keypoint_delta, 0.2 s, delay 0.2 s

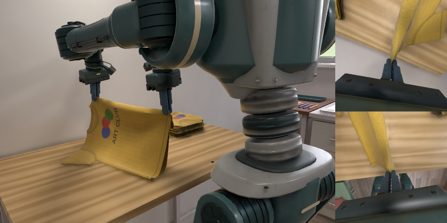R -6 187 803, 7 100 6, 65 -9 76, 4. L -298 187 1057, -11 97 22, -65 10 -75, 4. Base. Camera 1186, -1 23 97, 100 2 0

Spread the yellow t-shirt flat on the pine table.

R501465515505500507504496518 L473464481501500500501497510 B500500500
